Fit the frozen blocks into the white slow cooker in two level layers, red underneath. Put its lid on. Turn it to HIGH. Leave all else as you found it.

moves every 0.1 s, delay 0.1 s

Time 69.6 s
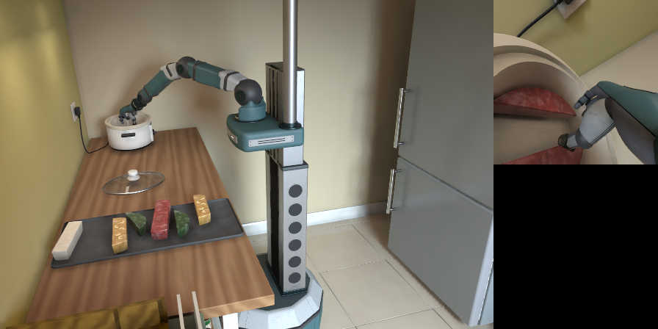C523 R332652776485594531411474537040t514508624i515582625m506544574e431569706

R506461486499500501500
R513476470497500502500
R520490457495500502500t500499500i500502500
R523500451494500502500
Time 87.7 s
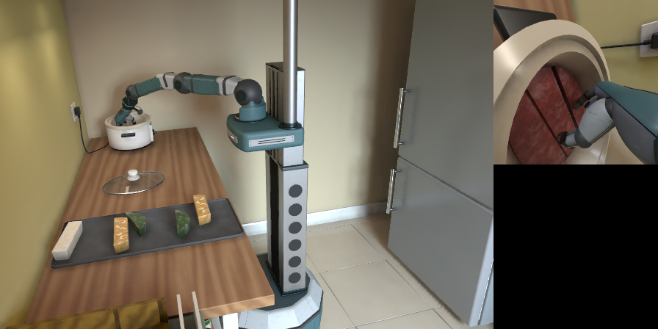C523 R332655772507580560408528474038t517510624i517581625m506544566e427586704

Rm500500505
Ri499504500
Rt500501500m500500502
Ri500502500
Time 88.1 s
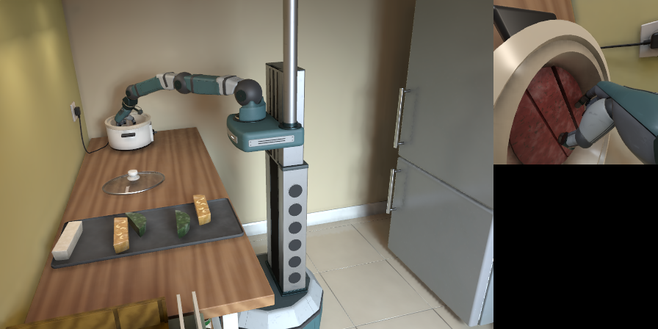C523 R332655772507580560408528474039t515510624i514586625m506543574e427586704

Ri501501500
R501498501i501500500
R501493501499500499500
R501481501i501498500
R501468500i501496500
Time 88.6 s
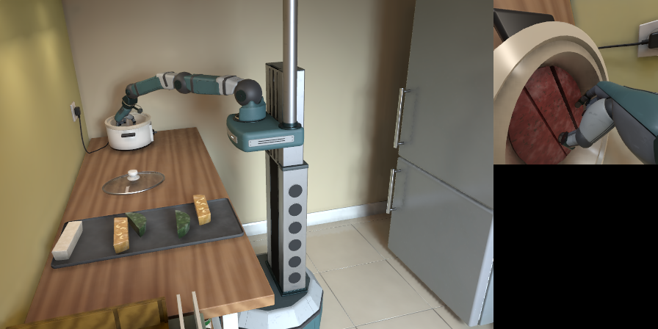C523 R332653772508580559408528474039t515511624i515586625m506543574e427586704

R503459495499501500500
R507459486498502501500t500498500i500501500
R512470473497503503500i500502500
R518486460496504504500
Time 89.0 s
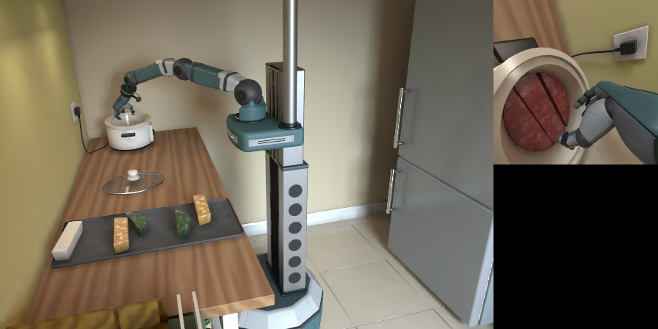C523 R334637768508581558407527475038t515511624i515584625m506543574e429570702

R522498451494505504500
R523503449493505504500
R523504450493505503500
R523503450493505503500
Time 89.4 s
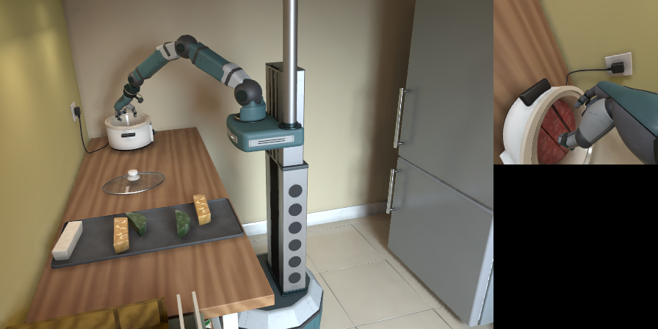C523 R342635747505586551404518480040t515509624i515585625m506543574e435545693

R522503449493504503500
R522503449493504503500
R522503449493504503500
R522503450493503503500
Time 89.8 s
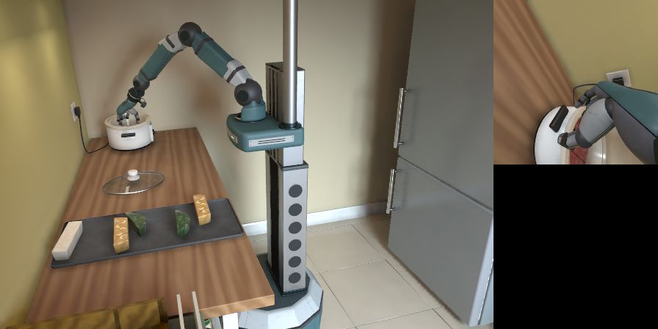C523 R351636725503591542402510485040t515509624i515585625m506543574e441532684

R522503450493503503500
R522503450493503503500
R522503450493502503500
R522503450492502503500
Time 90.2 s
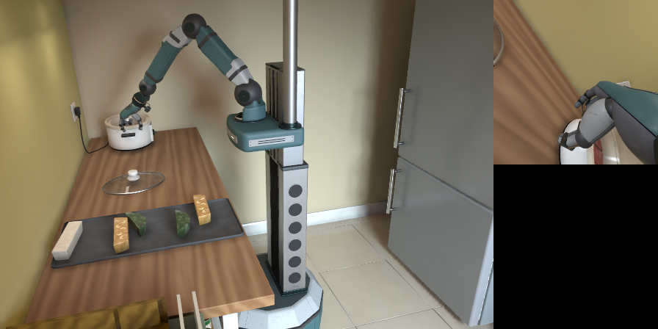C523 R360638703499594533401503488040t515509624i515585625m506543574e447524675

R523504450492501502500
R524504450492501502500
R524504450492500502500
R524504450492500502500
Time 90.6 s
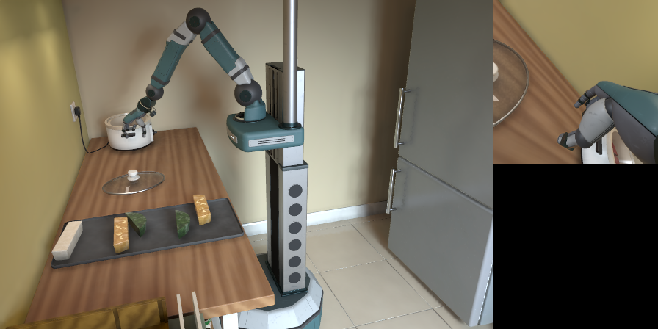C523 R369639681495597522401497490040t515509624i515585625m506543574e452519667

R524505451492499501500
R524505451492499501500
R525505450492498501500
R526505451492498501500
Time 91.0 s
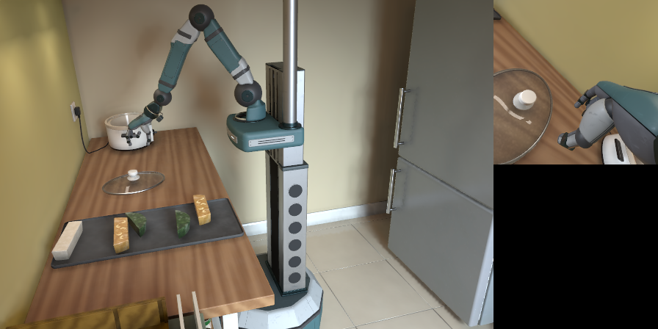C523 R379642660492599511401493489040t515509624i515585625m506543574e457516660

R526506451491498500500
R526506450491497500500
R526506450492496500500
R527506451492496499500
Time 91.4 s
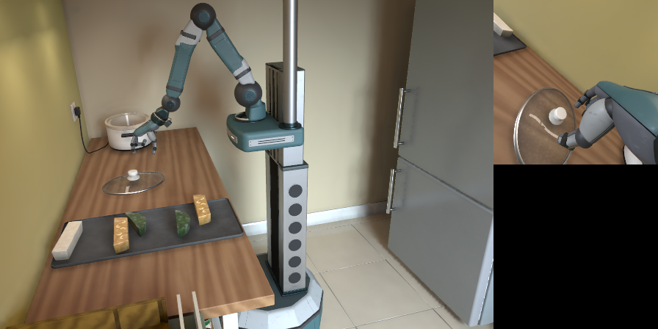C523 R388644642490600500401491487040t515509624i515585625m506543574e459515653

R527507451492496498500
R528507451492495498500
R528507451492495498500
R529508452492495498500
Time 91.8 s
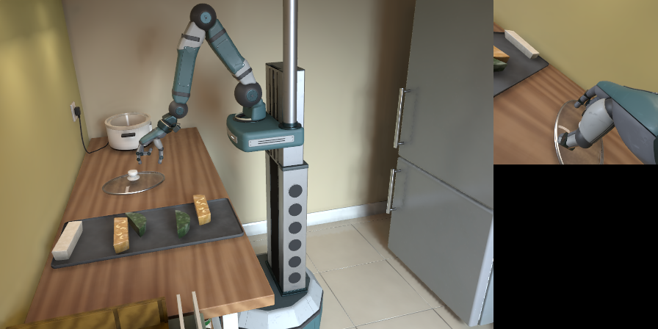C523 R398646621492599488402490481040t515509624i515585625m506543574e460515646

R529508452492494498500
R529508451492494497500
R529508452492494496500
R529508452492494496500
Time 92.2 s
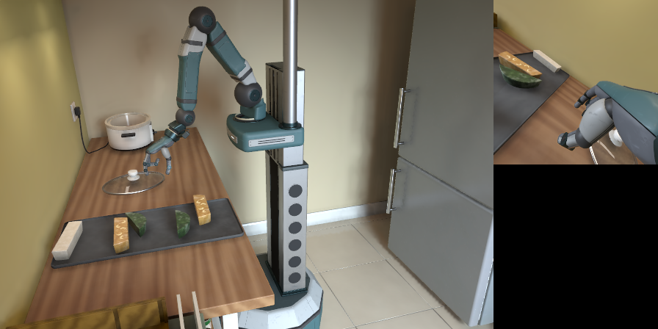C523 R410650600497597476404490475040t515509624i515585625m506543574e460517636

R529508452492494496500
R529508452492495495500
R529508452493495495500
R529508452493495495500
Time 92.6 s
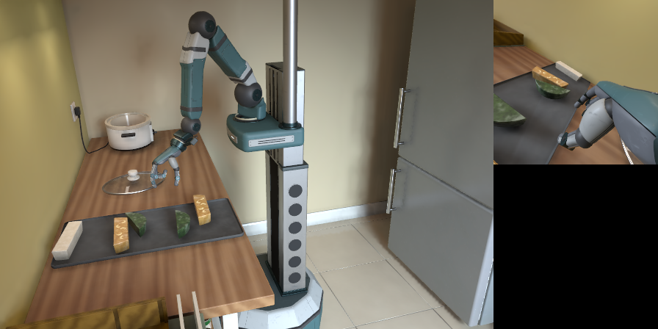C523 R423653577506593464406493467040t515509624i515585625m506543574e461521624

R529508452493495494500
R529508452494496494500
R527508455494496494500
R525507459495497495500
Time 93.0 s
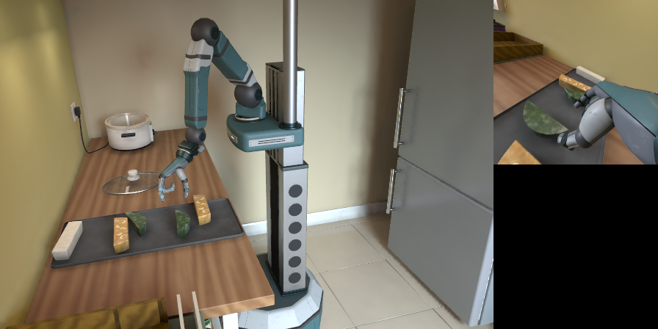C523 R434657557516589457408497461040t515509624i515585625m506543574e464526613

R520505468496498496500
R514503479497499497500
R507502489
R503500495
